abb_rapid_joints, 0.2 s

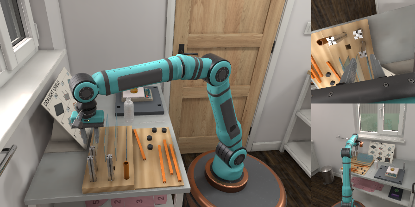R joints -45 18 75 0 87 110, 610 551 985, 0 0 -100, 90 43 0, 34. Base. Camera 154 1159 1572, 27 -82 -50, -95 -33 2
MoveAbsJ [-45.1,17.8,74.7,-0.3,87.4,109.8], vmax, fine, tool0;
g_MoveTo 33.7;
Set_base [0.0,0.0,0.0];

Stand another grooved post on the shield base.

MoveAbsJ [-45.3,17.9,74.5,-0.1,87.3,109.9], vmax, fine, tool0;
Set_base [-0.2,0.1,0.0];
